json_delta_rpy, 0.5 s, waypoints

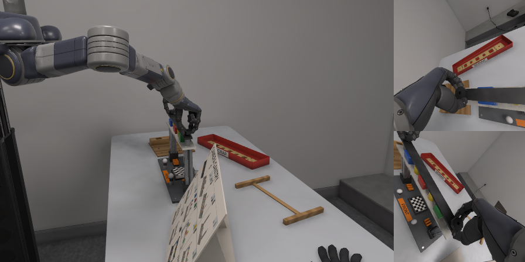R 558 -86 1018, 0 -1 -100, 87 49 -1, 27, tips 14 25 124, 24 67 126, 6 67 125, -9 40 60, -21 40 54. L 559 261 1020, 0 1 -100, -88 -48 0, 27, tips 16 -26 124, 23 -67 125, 6 -69 125, -10 -40 61, -21 -40 55. Base. Camera 338 -1142 1340, 23 93 -29, 97 -24 -2

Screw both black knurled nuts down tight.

{"right": {"position": {"x": 0.6, "y": 0.2, "z": 0.5}, "rotation": {"roll": 0.3, "pitch": -0.3, "yaw": -45.0}, "grip": 0.13, "thumb": {"thumb_x": 2.3, "thumb_y": 16.0, "thumb_z": -4.0}, "index": {"index_x": -1.4, "index_y": -8.8, "index_z": -2.1}, "middle": {"middle_x": -0.3, "middle_y": -8.3, "middle_z": -2.9}, "ring": {"ring_x": -1.0, "ring_y": 1.7, "ring_z": -3.4}, "little": {"little_x": -0.3, "little_y": 1.8, "little_z": -3.8}}, "left": {"position": {"x": -0.3, "y": 0.8, "z": 0.2}, "rotation": {"roll": -0.1, "pitch": 0.1, "yaw": -42.6}, "grip": 0.13, "thumb": {"thumb_x": -1.1, "thumb_y": -16.1, "thumb_z": -5.0}, "index": {"index_x": -0.9, "index_y": 7.6, "index_z": -1.8}, "middle": {"middle_x": 0.0, "middle_y": 7.7, "middle_z": -2.6}, "ring": {"ring_x": 0.3, "ring_y": -1.1, "ring_z": -4.4}, "little": {"little_x": 0.0, "little_y": 0.0, "little_z": -2.0}}, "base": {"forward": 0.2, "left": 0.2, "turn_left": 0.0}}
